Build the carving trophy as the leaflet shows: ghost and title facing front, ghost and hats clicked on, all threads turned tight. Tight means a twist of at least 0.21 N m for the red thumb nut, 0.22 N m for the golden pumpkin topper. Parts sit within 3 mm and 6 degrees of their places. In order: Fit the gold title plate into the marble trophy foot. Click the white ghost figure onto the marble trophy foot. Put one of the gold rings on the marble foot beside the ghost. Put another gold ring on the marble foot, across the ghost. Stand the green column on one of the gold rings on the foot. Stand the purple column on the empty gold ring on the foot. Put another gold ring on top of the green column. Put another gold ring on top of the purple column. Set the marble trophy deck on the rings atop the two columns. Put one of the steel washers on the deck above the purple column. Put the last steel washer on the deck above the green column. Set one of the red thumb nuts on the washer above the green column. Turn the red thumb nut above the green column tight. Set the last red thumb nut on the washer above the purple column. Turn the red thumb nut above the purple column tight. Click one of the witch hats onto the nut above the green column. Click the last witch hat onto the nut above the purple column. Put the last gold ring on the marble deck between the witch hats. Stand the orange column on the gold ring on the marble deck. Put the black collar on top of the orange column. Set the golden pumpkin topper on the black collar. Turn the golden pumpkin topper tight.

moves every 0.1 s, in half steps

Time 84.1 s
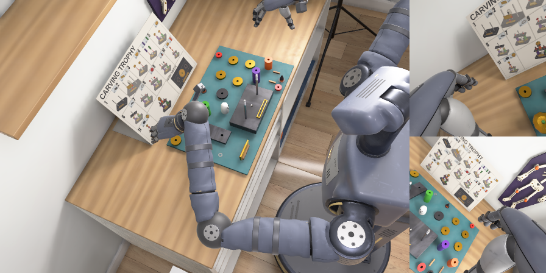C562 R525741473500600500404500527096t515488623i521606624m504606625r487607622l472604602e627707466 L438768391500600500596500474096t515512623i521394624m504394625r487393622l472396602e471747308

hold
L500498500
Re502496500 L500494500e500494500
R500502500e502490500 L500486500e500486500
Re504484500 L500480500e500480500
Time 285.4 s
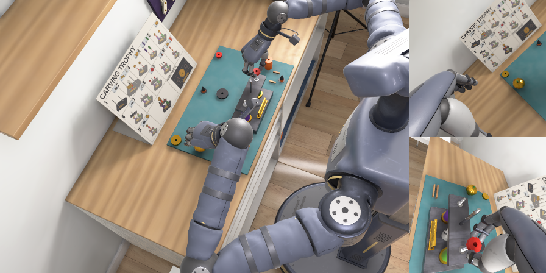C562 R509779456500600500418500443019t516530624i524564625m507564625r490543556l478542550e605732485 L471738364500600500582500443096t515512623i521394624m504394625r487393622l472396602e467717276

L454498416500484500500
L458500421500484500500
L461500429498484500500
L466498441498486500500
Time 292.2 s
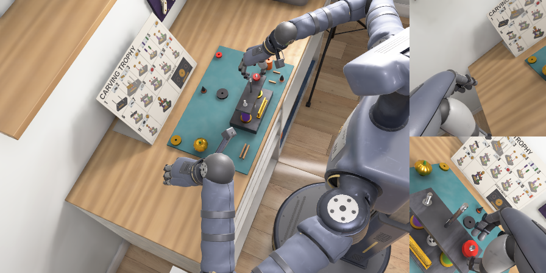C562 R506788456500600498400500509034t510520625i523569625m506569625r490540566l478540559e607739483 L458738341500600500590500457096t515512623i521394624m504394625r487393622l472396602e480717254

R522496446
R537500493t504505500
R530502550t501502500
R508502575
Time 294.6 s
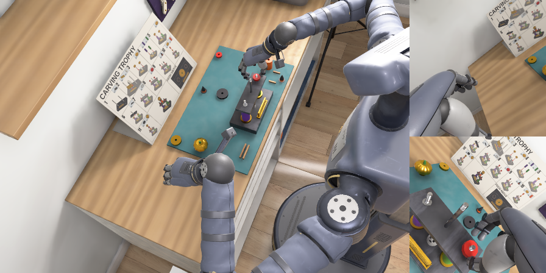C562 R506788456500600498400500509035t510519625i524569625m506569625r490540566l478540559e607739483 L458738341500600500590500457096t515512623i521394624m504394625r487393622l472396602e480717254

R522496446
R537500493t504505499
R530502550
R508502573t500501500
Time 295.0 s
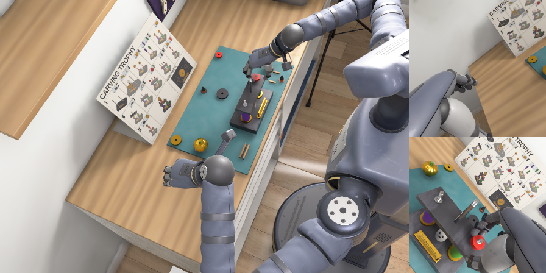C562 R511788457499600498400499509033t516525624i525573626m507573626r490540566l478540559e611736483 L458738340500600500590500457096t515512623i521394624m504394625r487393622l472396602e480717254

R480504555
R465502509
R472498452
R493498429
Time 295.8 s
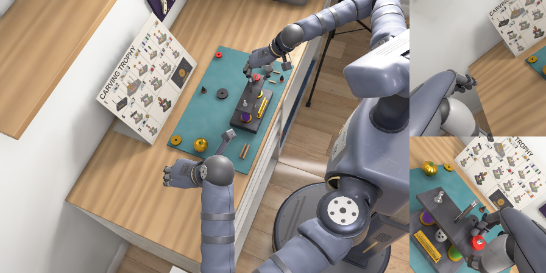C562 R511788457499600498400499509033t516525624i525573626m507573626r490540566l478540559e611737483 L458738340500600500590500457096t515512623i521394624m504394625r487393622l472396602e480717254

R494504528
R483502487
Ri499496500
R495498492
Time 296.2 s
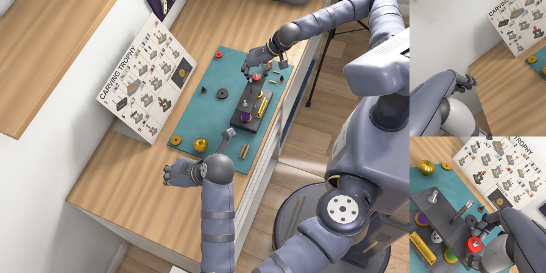C562 R509788457500600498400500509030t515524625i523569625m506569625r490540566l478540559e609738483 L458738341500600500590500457096t515512623i521394624m504394625r487393622l472396602e480717254

hold
Ri500501500
hold
hold
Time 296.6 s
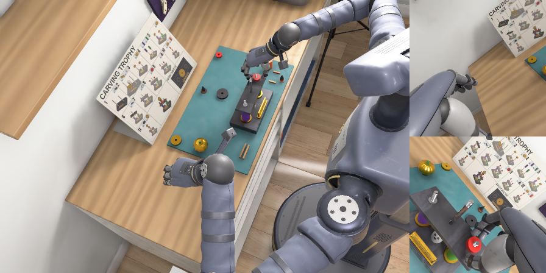C562 R509788457500600498400500509030t515524625i523569625m506569625r490540566l478540559e609738483 L458738341500600500590500457096t515512623i521394624m504394625r487393622l472396602e480717254

hold
hold
R500502500
hold
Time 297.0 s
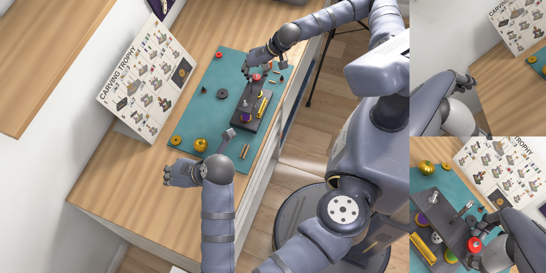C562 R509789457500600498400500509030t515524625i523570625m506569625r490540566l478540559e609738483 L458738341500600500590500457096t515512623i521394624m504394625r487393622l472396602e480717254

hold
R499500488
R500498476
R510498473
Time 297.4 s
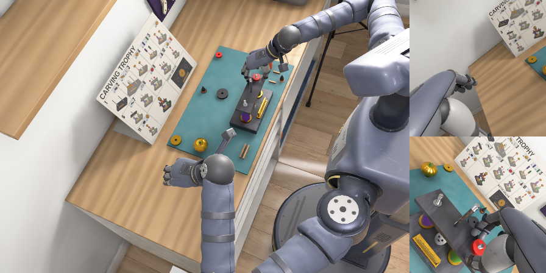C562 R509788453500600498400500509030t515524625i523570625m506569625r490540566l478540559e608740482 L458738341500600500590500457096t515512623i521394624m504394625r487393622l472396602e480717254

R517500483
R518502527
R511502565
R489502561m499494499
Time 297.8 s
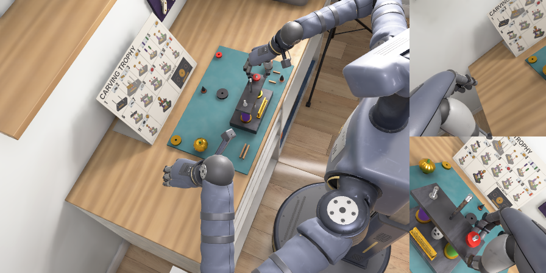C562 R511789460500600498400500509033t515524625i524574626m507570626r490540566l478540559e612735483 L458738340500600500590500457096t515512623i521394624m504394625r487393622l472396602e480717254

R468502526i499495499
R468500467m500499500e460534497
R483498431i500499500m500501500
R513496439
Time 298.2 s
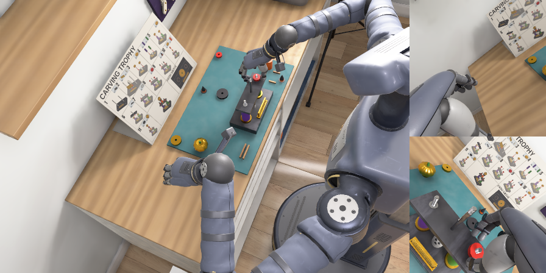C562 R506789453500600497400500509033t513521625i523569625m506569626r490540566l478540559e606741482 L458738341500600500590500457096t515512623i521394624m504394625r487393622l472396602e480717254

R534498475t505505499
R533500535
R516502573t500501500
R489504565m499495499
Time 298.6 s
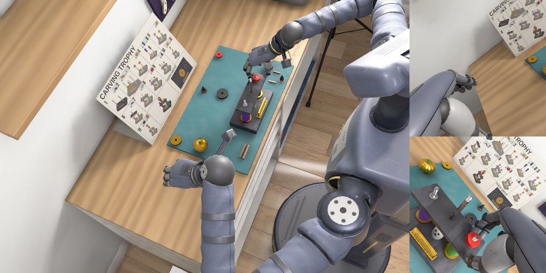C562 R511789460500600498400500509033t515525624i524574626m506571626r490540566l478540559e612735483 L458738340500600500590500457096t515512623i521394624m504394625r487393622l472396602e480717253

R468504528m500496499
R468500467m500499500
R483496429
R513496439t502500500
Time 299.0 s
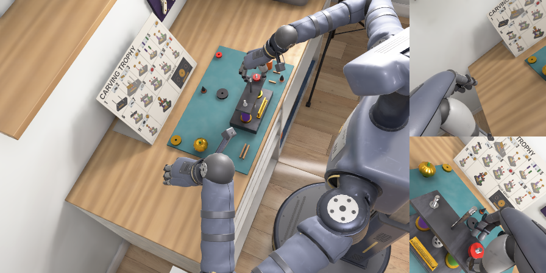C562 R506789453500600497400500509033t512521625i524569625m506569626r490540566l478540559e606741482 L458738341500600500590500457096t515512623i521394624m504394625r487393622l472396602e480717254

R534498477t505505499
R533500535
R517502571
R489504565t500499500m499495498
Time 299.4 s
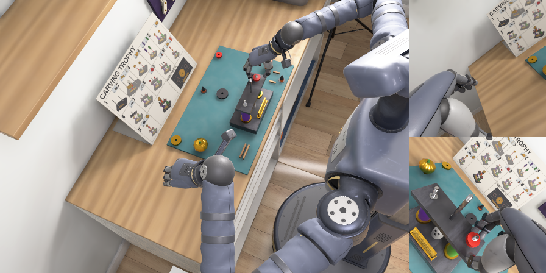C562 R511789460499600498400500509032t515525624i524574626m506570626r490540566l478540559e612735483 L458738340500600500590500457096t515512623i521394624m504394625r487393622l472396602e480717253

R468504528m500497498
R468500467m500499499
R483498429
R513496439t501501500m500500501
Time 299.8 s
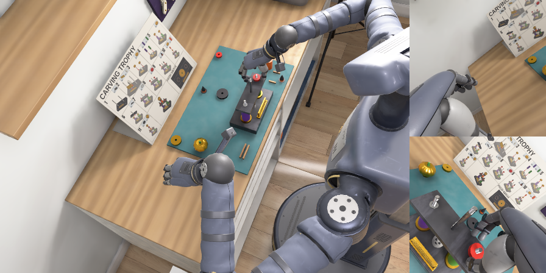C562 R506789453500600497400500509033t513521624i524569625m506569625r490540566l478540559e606741482 L458738341500600500590500457096t515512623i521394624m504394625r487393622l472396602e480717254

R534498477t504505500
R533500535
R517502571
R489504565
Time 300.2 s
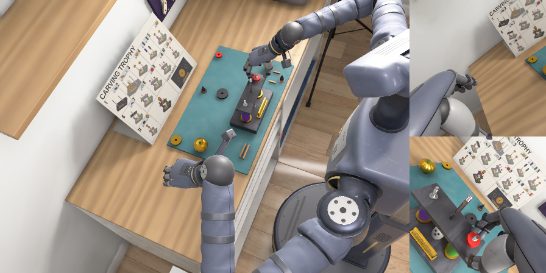C562 R511789460500600498400500509032t515524624i524574626m506570626r490540566l478540559e612736483 L458738340500600500590500457096t515512623i521394624m504394625r487393622l472396602e480717253

R468504528m500497499
R468500467
R483496429
R513496439
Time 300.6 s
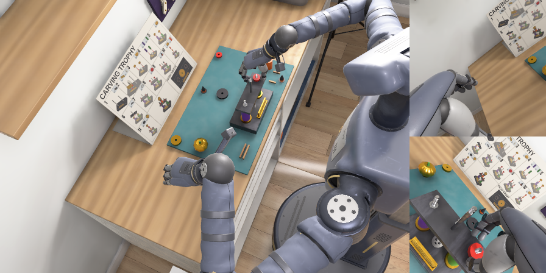C562 R506789453500600497400500509033t513521625i524569625m507569625r490540566l478540559e606742482 L458738341500600500590500457096t515512623i521394624m504394625r487393622l472396602e480717254

R534498477
R533502535
R517502571
R489504565
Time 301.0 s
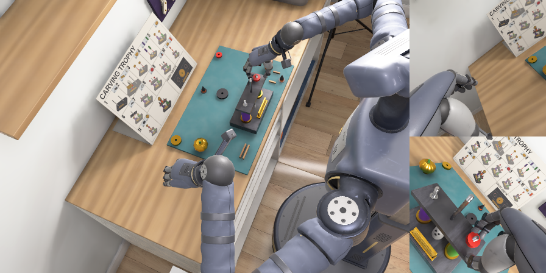C562 R511789460500600498400500509033t515524625i525574626m507570626r490540566l478540559e612736483 L458738340500600500590500457096t515512623i521394624m504394625r487393622l472396602e480717253

R468502528e472514502
R468500467
R483498429
R513496437
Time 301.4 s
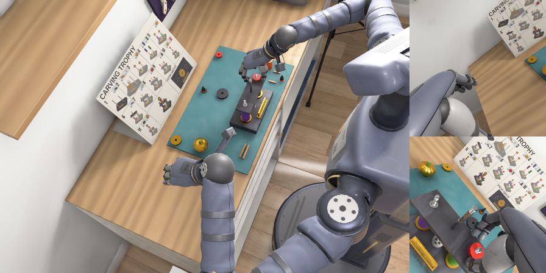C562 R506789453500600497400500509033t513521625i524569625m507569625r490540566l478540559e606741482 L458738341500600500590500457096t515512623i521394624m504394625r487393622l472396602e480717254

R534496475
R533502535
R519504570
R497502544
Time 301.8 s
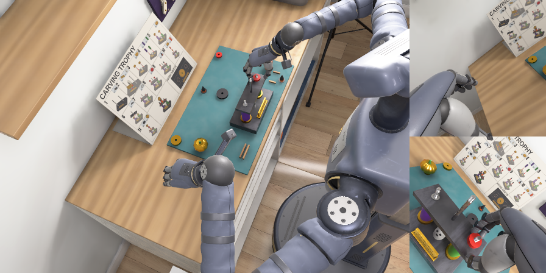C562 R511789459499600498400500509033t515524625i525574626m507571626r490540566l478540559e612735483 L458738340500600500590500457096t515512623i521394624m504394625r487393622l472396602e480717253

R484502501m499494498
R486500479i499495499m500499500
R493498489
Ri500499500
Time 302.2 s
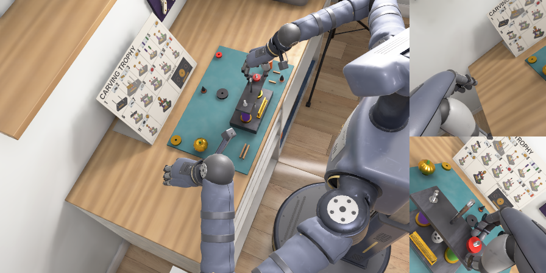C562 R509789456500600498400500509029t515524624i523568625m507569625r490540566l478540559e609738483 L458738341500600500590500457096t515512623i521394624m504394625r487393622l472396602e480717254

Ri500501500
hold
R500502500
Rt500504500i500496500m500495500
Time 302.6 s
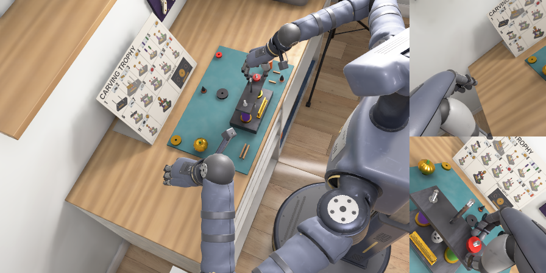C562 R509789457500600498400500509029t515525624i523569625m507569625r490540566l478540559e609738483 L458738341500600500590500457096t515512623i521394624m504394625r487393622l472396602e480717254

R500502498t500509500i500491500m500492500
Rt501511497i500495499m499495498r500500499
Rt502525491i499489497m499489495r500500497l501500498
Rt505539481i497483493m499482490
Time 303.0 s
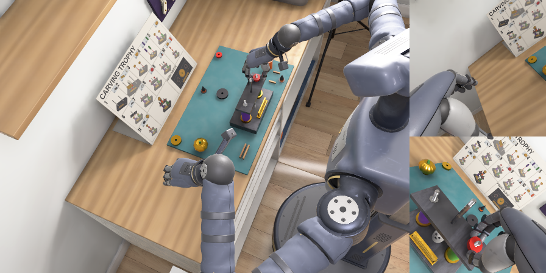C562 R509790456500600498400500509019t516530624i524564625m506565625r490541564l479540558e609738483 L458738341500600500590500457096t515512623i521394624m504394625r487393622l472396602e480717254

Rt505540479i497481492m499480490r500500497l501501497
R498498500500504500500t505540480i497480492m499479490r500500497
R498498500500522500500l500500498
R498498500500542498500m500481491r500500497l500500498
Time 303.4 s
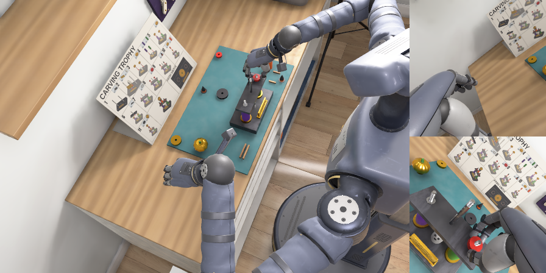C562 R509790456500600497402500519017t514532624i525563625m505563624r490540561l479540555e609739482 L458738341500600500590500457096t515512623i521394624m504394625r487393622l472396602e480717254

R498498500500554498500l500500498
R498498502502558500500
R498498504502558500500r500501497l500501498
R500498504500556498500
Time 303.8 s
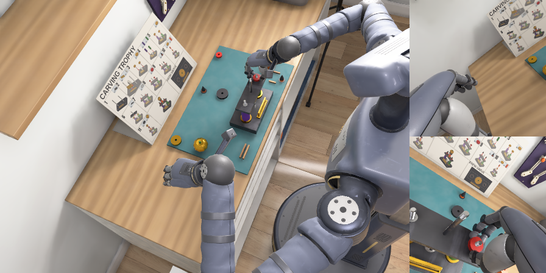C562 R509790456499600498417501556016t510532623i525562624m504563624r490541558l478541553e603747480 L458738341500600500590500457096t515512623i521394624m504394625r487393622l472396602e480717254

R500498504500556498500t511539479m501481491l500501498
R500498504500558498500
R500498504500558498500t513539479r499501499l500501499
R500498504500558498500e444534478
